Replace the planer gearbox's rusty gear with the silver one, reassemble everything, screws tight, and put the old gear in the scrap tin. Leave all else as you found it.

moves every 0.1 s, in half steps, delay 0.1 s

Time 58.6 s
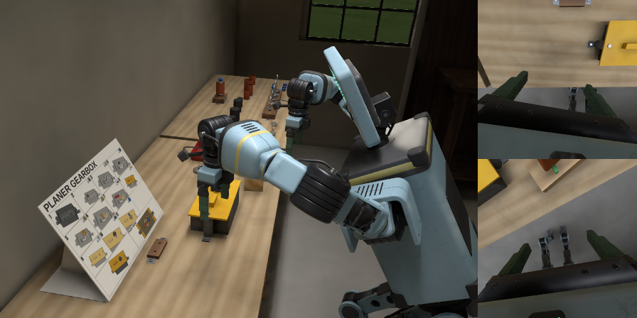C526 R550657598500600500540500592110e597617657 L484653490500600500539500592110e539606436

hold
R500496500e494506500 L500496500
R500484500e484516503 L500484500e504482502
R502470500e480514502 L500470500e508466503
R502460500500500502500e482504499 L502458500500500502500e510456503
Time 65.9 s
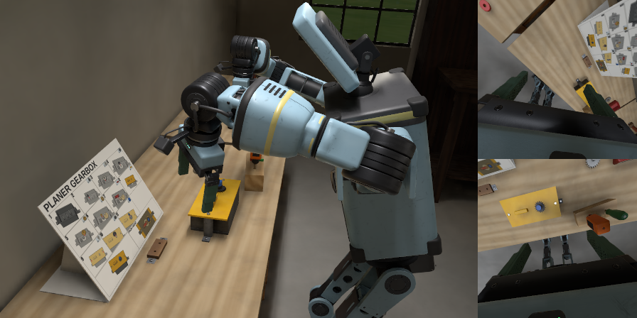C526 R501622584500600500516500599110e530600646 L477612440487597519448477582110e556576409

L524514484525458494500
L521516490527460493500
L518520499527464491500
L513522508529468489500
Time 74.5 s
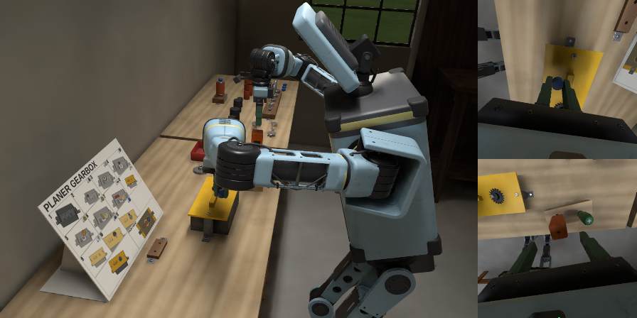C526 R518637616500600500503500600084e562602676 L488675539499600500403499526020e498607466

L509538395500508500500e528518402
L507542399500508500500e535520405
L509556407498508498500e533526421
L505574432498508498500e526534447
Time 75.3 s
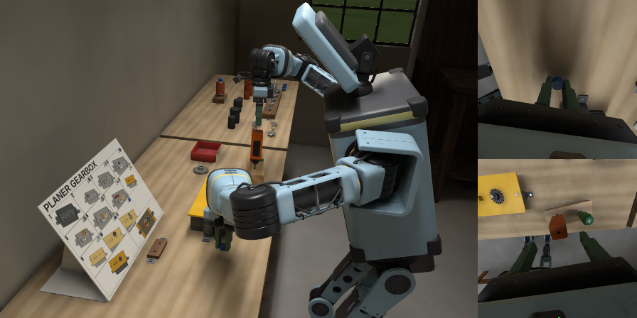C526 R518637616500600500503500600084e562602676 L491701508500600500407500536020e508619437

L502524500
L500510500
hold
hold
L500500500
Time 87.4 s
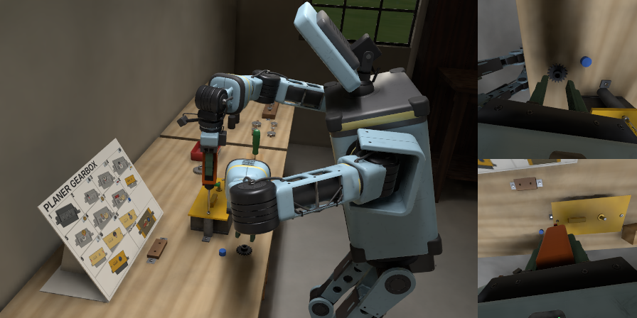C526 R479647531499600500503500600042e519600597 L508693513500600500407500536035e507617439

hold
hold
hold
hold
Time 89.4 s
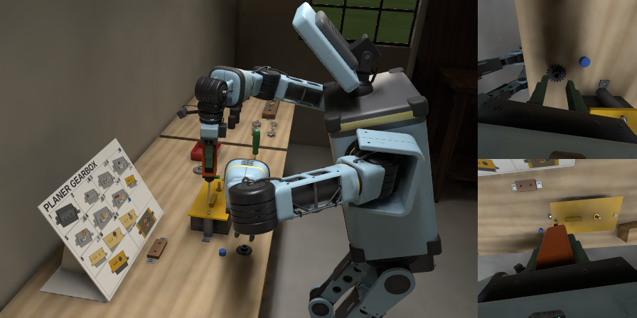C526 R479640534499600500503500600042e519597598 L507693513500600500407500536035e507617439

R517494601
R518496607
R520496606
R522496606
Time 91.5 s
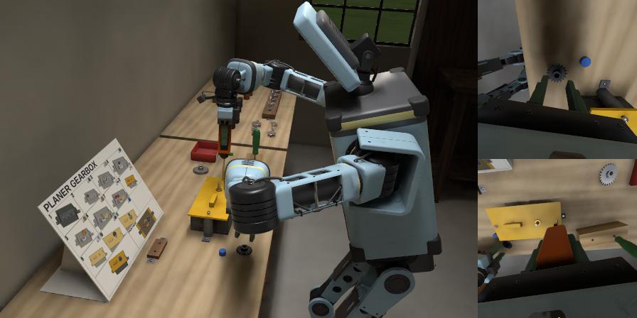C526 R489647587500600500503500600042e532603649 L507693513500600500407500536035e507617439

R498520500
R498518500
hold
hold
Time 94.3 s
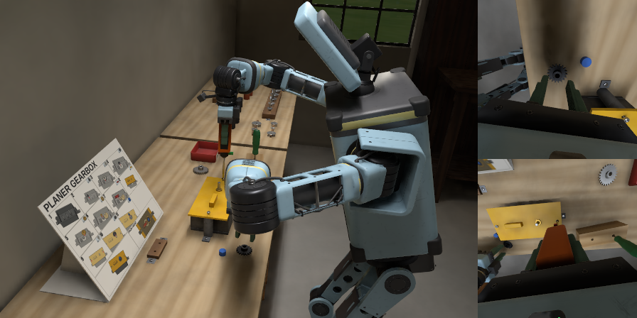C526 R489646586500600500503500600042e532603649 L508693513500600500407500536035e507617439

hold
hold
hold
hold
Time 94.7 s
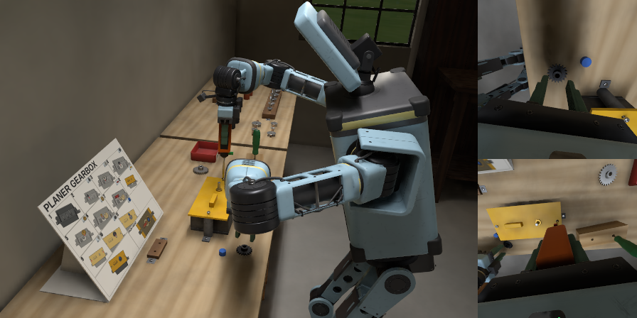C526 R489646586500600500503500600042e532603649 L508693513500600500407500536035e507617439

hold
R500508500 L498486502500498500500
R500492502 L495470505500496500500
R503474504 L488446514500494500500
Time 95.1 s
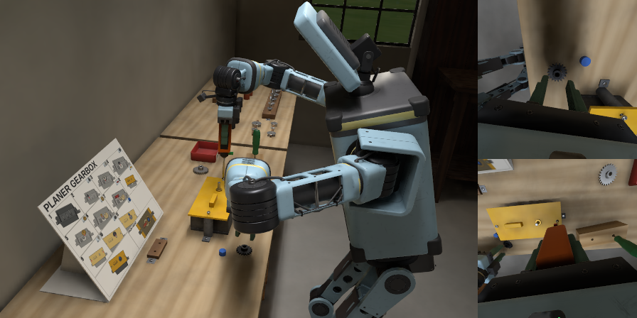C526 R489646586500600500503500600042e532603649 L507691514500600500406500535035e507617439

R510458511 L482430527500492500527e490456522
R531470529500502500500 L471432547500490500500
R551492550e541496552 L460446564500488500500
R562504567e558502567 L450462575500488500500
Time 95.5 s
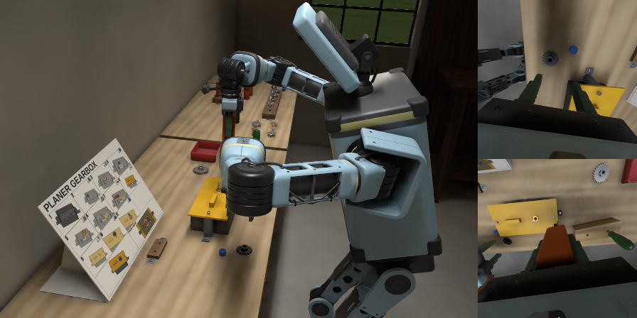C526 R493640591500600500504500600042e534601652 L502677521500600501404500528062e505609443

R569508572e567510572 L447476580500490500500
R573510573e572514569 L447486582500490498500
R573510571500502498500e578518566 L447490580500492500500
R566510564e576514556 L451492571500492502500
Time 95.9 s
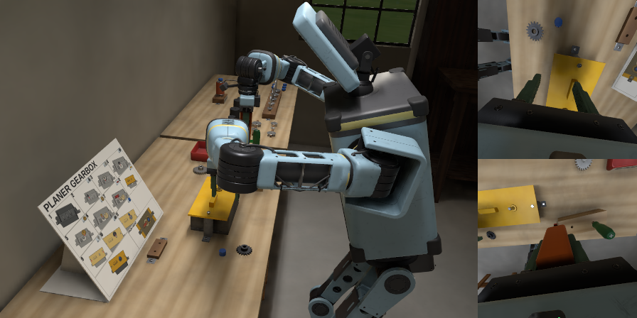C526 R510642608499600500504500600042e553603671 L488672541500600500402500520062e499606465

R556514555 L459494560500494500500
R536516534 L472496539502496500500
R514518514 L485498521
R502512502 L493500507
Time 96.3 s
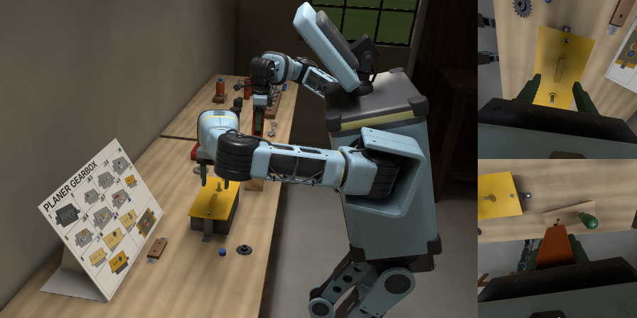C526 R518645617500600500504500600042e562605677 L482671550500600500401500516062e498606474

hold
hold
hold
hold
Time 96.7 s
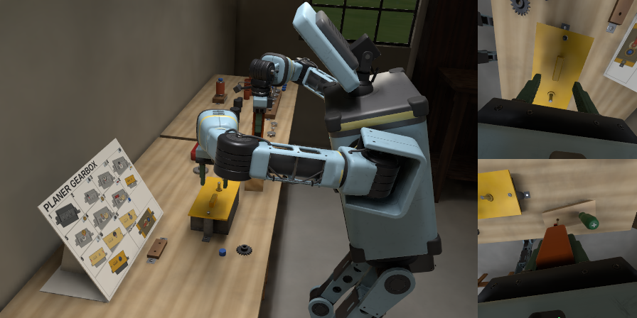C526 R518646617500600500504500600042e563606678 L482671550500600501401500517062e497606475

hold
hold
hold
L502502500
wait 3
R500508502 L503514506498500500468
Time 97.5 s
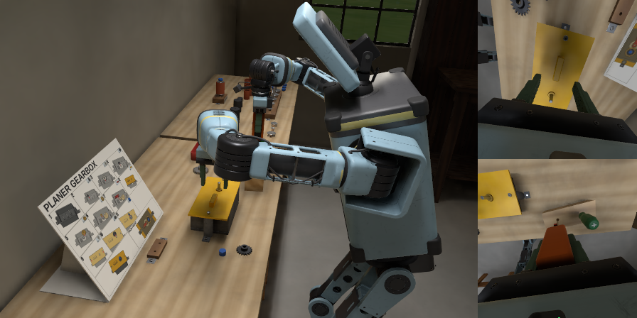C526 R518646617500600500504500600042e563606678 L482671550500600501401500517062e497606475

R498518502 L504530512
R498524502 L502550514
R500524500 L502562510
R500524500 L501552504
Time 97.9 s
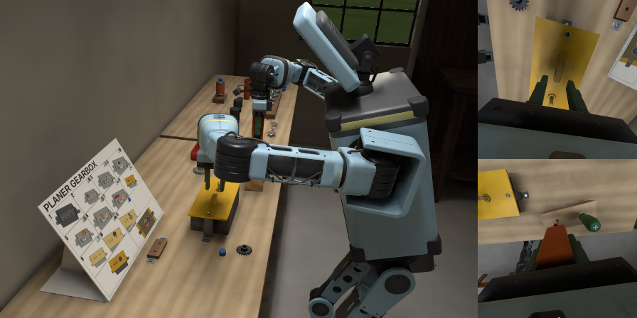C526 R518651617500600500504500600042e563609678 L482679553500600500401500517030e497612478

R500524498 L500532500
R500532500 L502514500
R502542500 L502506500500500500470
R500544500 L500500500
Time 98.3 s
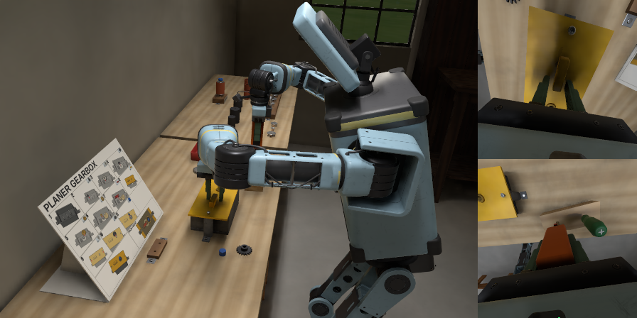C526 R518656617500600500504500600042e564611678 L483685553500600500401500517030e497614478

R500540500
R500528500e502506502
R500516500
R500506500
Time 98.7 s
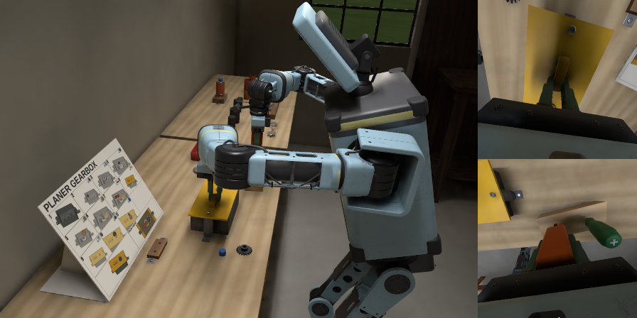C526 R518665617500600500504500600042e564614679 L482685553500600500401500517016e497614478

hold
hold
hold
R502500500500500500524 L500490500
R502498500 L500480500e500482500
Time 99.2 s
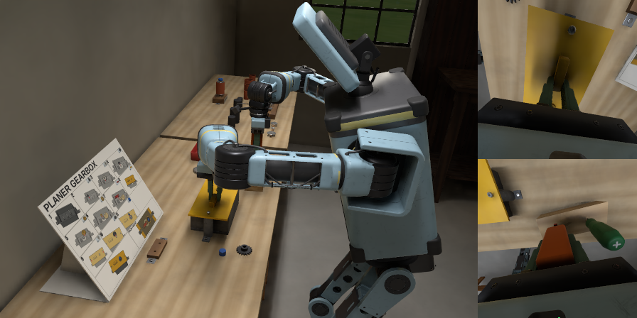C526 R518666617500600500504500600042e564614679 L482685553500600500401500517016e497615478

R500484500 L502460500
R500464500 L502448500
R502434500 L500434500
R502412498 L500434498502504500500
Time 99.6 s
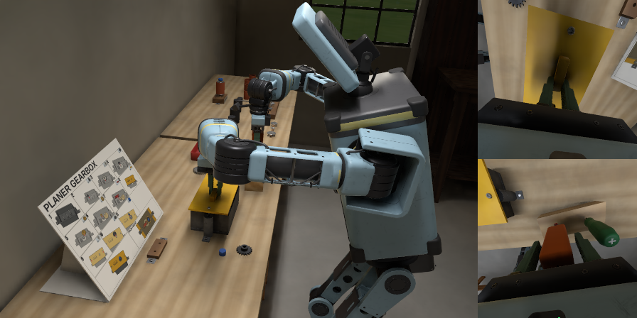C526 R518662617500600500504500600066e564613679 L483678553500600499401500517016e497610478

R500410498500506500500e492458491 L495442485502512500500
R499424496500512498496e490460489 L490460463500520500500
R496450490500518498500 L481484436500526500500
R491476483500522500500 L473508413500530498500e509506421
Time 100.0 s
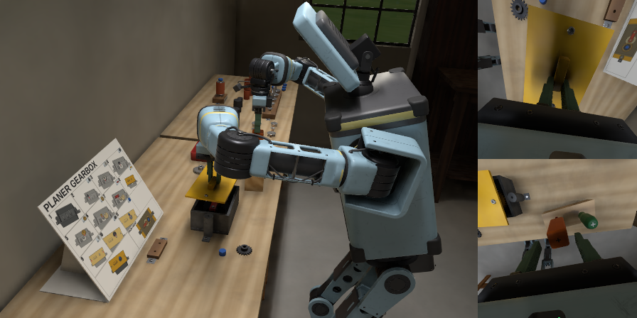C526 R518644617500600500509500600065e563605677 L481666549499600500403500525016e498605474

R485494474500526500500 L469518402500530500500e514508414
R482504465500530500500 L469518400500528500500e518510416
R476516453500534500500 L471520401500528498500e521514419
R471520446500536500500 L472516403500530500500e526512423
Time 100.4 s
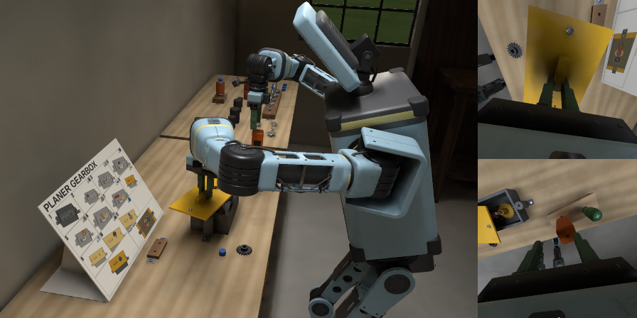C526 R515641611500600500528500596062e557602674 L475670528500600499412500547016e501607456

R468524444500536500500 L472518403500530500500e528512428
R468524443500536500500 L469518402500528500500e531512432
R468526443500538500500 L469520402500528500500e532514436
R468526444500538500500 L472520403500530498500e533512442
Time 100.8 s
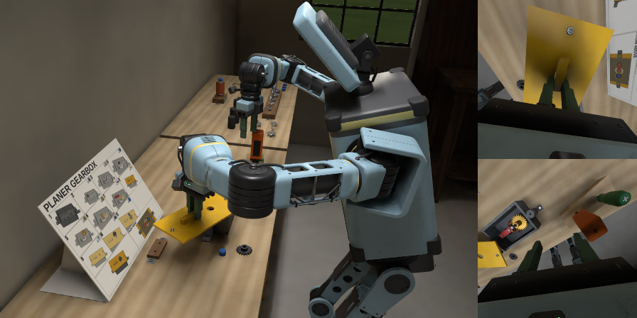C526 R508646599501600500553500585062e546601665 L469675507500600499425500566016e507610440

R468524444500538500500 L472518403500530498500e534512448
R468524443500536502500 L472522405500530500500e531512454
R470526442500536502500 L476542417500532500500e525518465
R470526442500538500500 L479560433500532500500e515524479
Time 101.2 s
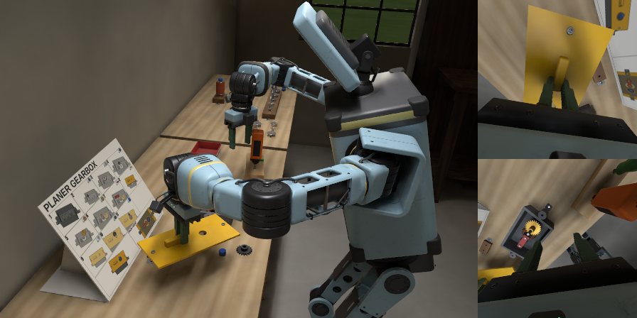C526 R501652587501600500575499566062e536602655 L463680486500600499442500581016e514613429

R468522443498538502500 L485568462502526500500e507526493
R468526444498538500500 L495574483500518498500e497530505
R468524444500536500500 L499554496e495524507
R468526444500536502500 L502534500500502500500e497516505
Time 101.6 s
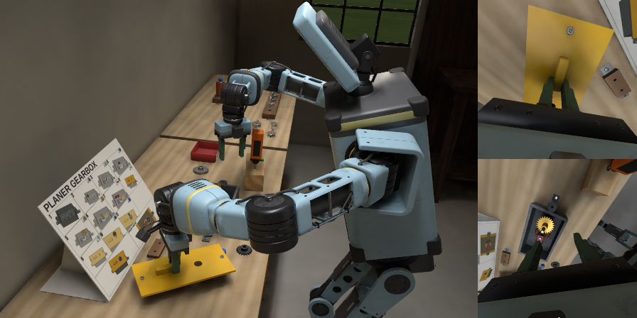C526 R494657574501600500591499542062e528603643 L460695475500600500459500591016e516619426

R470522442500538502500 L500518502e497508505
R470524444500538500500 L502514502e497506505
R471528446498536500500 Le498502502
R474530452498536502500
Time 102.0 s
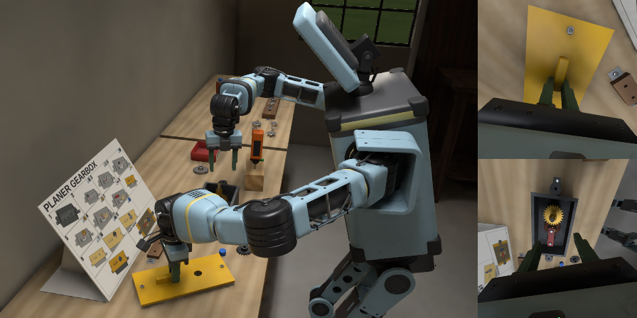C526 R488663561501600501599499515062e522606630 L460702475500600499460500592016e515621427

R480534465500534502500
R486538476500530502500
R494530487500522500500
R497520496500512500500
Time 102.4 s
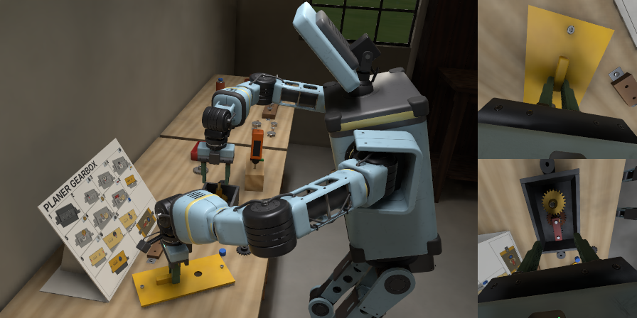C526 R483670553501600500599500489062e519609621 L460702475500600500460500592016e515621427

hold
hold
hold
hold
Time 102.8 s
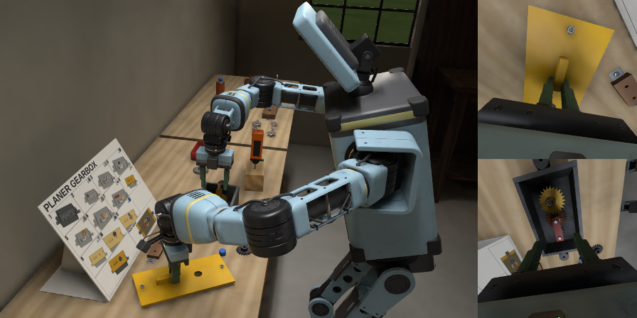C526 R482673553501600501599499484062e519611620 L460702475500600499460500592016e515621427

hold
L500498500
L500500500
L500502500
R500502500500502500500
hold
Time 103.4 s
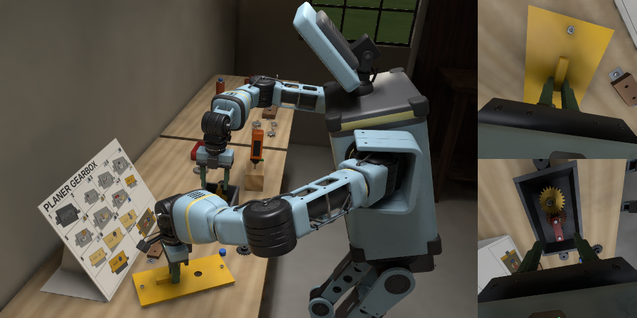C526 R483673553500600500599500484062e519611620 L460702475500600500460500592016e515622427

R500500500
hold
hold
L500496500
hold
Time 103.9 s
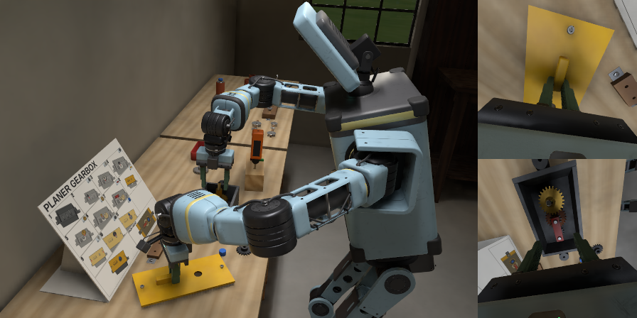C526 R483673553501600500599500483062e519611620 L460702475500600500460500592016e515622427

hold
hold
R502516500498500500471 L500496500500500500514
R502536498 L500500500
R500560500 L500494500
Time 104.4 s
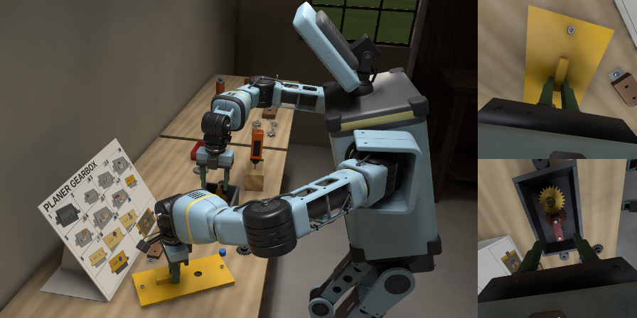C526 R483674552500600500599500483058e519611620 L460702475499600500460500592020e515621427

R500572498 L502486500
R500558500500500502500 L500466500
R500534500 L500452500
R502516500 L502456500
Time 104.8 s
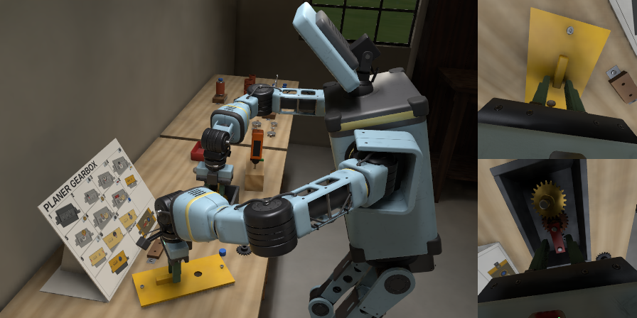C526 R483688552500600500599500483033e519619619 L460697475499600500460500592030e516619426

L502474500
L500488500
L500496500
hold
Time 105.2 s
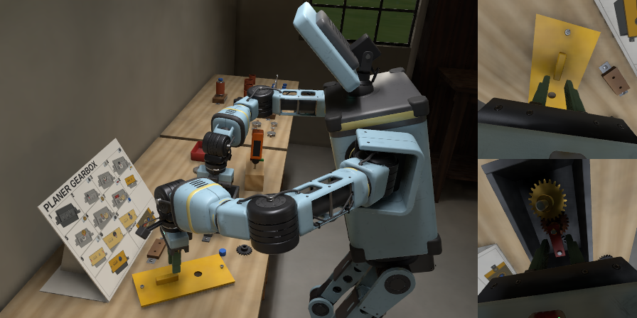C526 R483689552500600500599500483033e519620619 L460692475500600500460500592030e516618426

R500498500500500500467
hold
R498500500
hold
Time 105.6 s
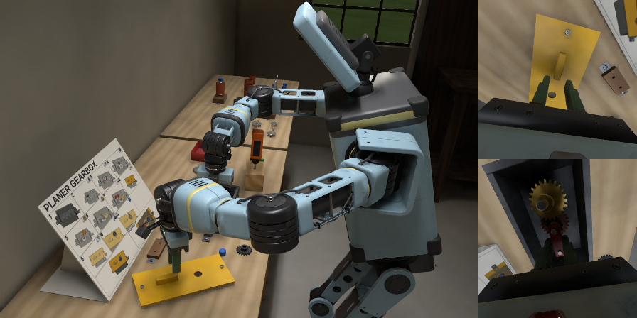C526 R483689552500600500599500483019e519620619 L460691475500600500460500592030e516618426

hold
hold
Re500488498
Re499470494
Re498458490
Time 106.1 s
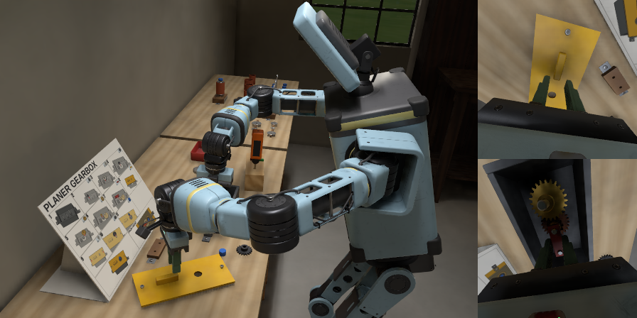C526 R483689552500600500599500483019e518617618 L460691475500600500460500592030e516618426

Re498454488
Re500458486
hold
hold
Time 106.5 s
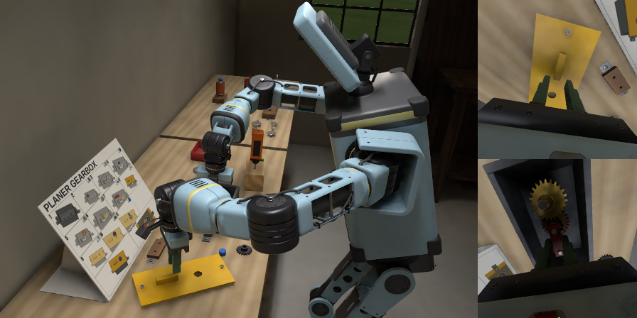C526 R483689552500600500599500483019e518609616 L460691475500600500460500592030e516618426

hold
hold
R500486500 L505496515500494500532
R500468502 L510492537500488500500
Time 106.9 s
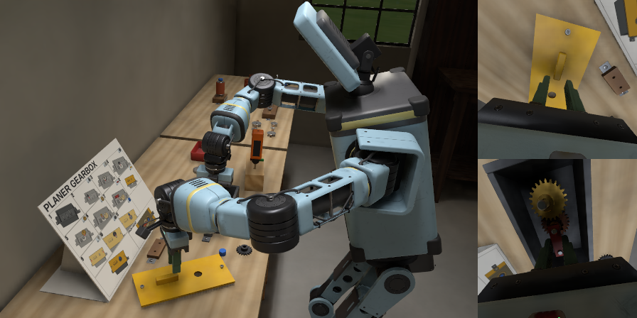C526 R483689552500600500599500483019e518608616 L460692476500600500459500591031e516618426

R497450507 L519484564500478500500
R492444515 L524480585500470500500e472488537
R476460540e508476525 L529478599500466500500e467486546
R462484565e508490537 L531478602500464500500e466490552
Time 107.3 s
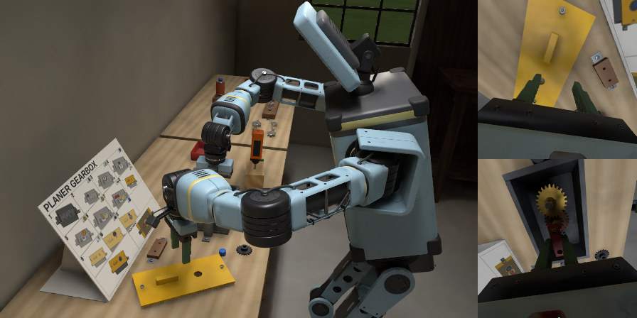C526 R482680554500600500599500483019e519604618 L464689488500600500446500584062e512616431

R451502583e509506543 L529478603500464500500e465490559
R450510588e509514541 L530478605500464500500e466490564
R448512590e510516537 L530476605500464500500e469490570
R448514590e509518531 L531480602502464500500e472492574
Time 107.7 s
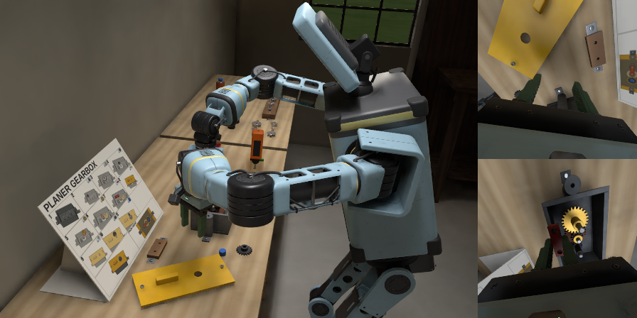C526 R472679570500600500599500483019e521604627 L470684511500600499426500567062e505614444

R448514590500498500500e506518525 L531480602502464500500e476492577
R448518588 L529478603500464500500e477490583
R451528583 L529476603500464500500e482490586
R456544576 L529478601500464500500e488490585
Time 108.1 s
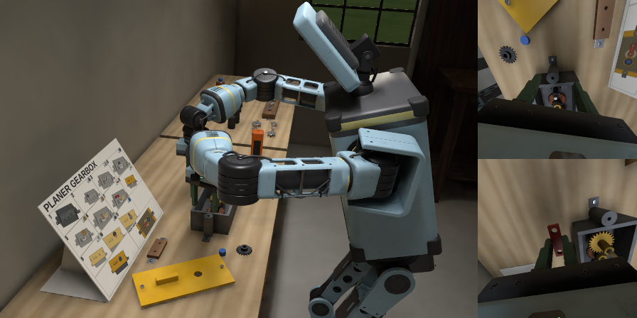C526 R461682589500600499599499484019e522609632 L476679534500600499410500544062e499612461

R468566552 L528480593500468502500e494490582
R482582527 L523484579500472502500e498492571
R493570509 L517488554502480500500
R498550500 L509492531502490500500
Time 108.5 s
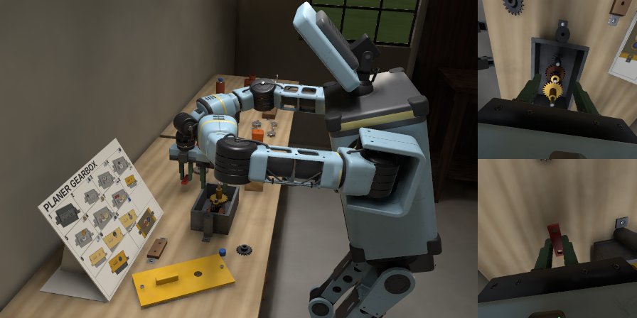C526 R454698602501600499599499484019e521621630 L483674555500600499402500519062e497610481

R499530496 L504498513
R500520498
L500500498500500500500
L500500498
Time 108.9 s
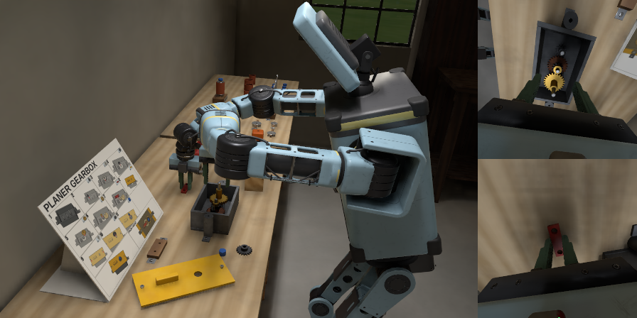C526 R454704602500600500599500484019e521624629 L483674558500600500401500517062e497610483

R502502500
hold
R500502500
hold
